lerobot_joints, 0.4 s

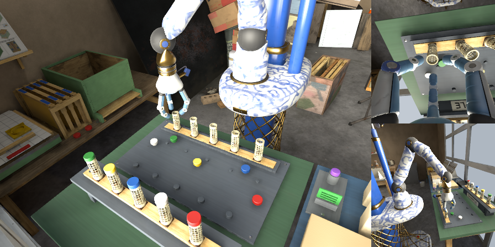R joints -12 24 -39 120 22 43 -94, 421 -135 100, 0 0 -100, 60 80 0, 42, tips 0 -29 146, 26 14 147, -24 14 147. Torso joints 519. Base. Camera 946 337 566, -62 -50 -60, -57 82 -9
{"j1.pos": -12.3, "j2.pos": 24.5, "j3.pos": -38.6, "j4.pos": 119.8, "j5.pos": 22.3, "j6.pos": 42.9, "j7.pos": -93.6, "grip.pos": 29, "thumb_x.pos": 0.0, "thumb_y.pos": -28.8, "thumb_z.pos": 146.4, "index_x.pos": 25.5, "index_y.pos": 14.3, "index_z.pos": 146.7, "middle_x.pos": -24.4, "middle_y.pos": 14.4, "middle_z.pos": 146.5, "t1.pos": 518.8, "forward.pos": 0.0, "left.pos": 0.0, "turn_left.pos": 0.0}

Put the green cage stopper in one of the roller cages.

{"j1.pos": -10.6, "j2.pos": 32.6, "j3.pos": -32.4, "j4.pos": 113.8, "j5.pos": 25.9, "j6.pos": 40.9, "j7.pos": -102.9, "grip.pos": 30, "thumb_x.pos": 0.0, "thumb_y.pos": -29.8, "thumb_z.pos": 146.4, "index_x.pos": 25.7, "index_y.pos": 14.4, "index_z.pos": 146.9, "middle_x.pos": -25.1, "middle_y.pos": 14.7, "middle_z.pos": 146.8, "t1.pos": 518.3, "forward.pos": 0.2, "left.pos": 0.1, "turn_left.pos": 0.0}
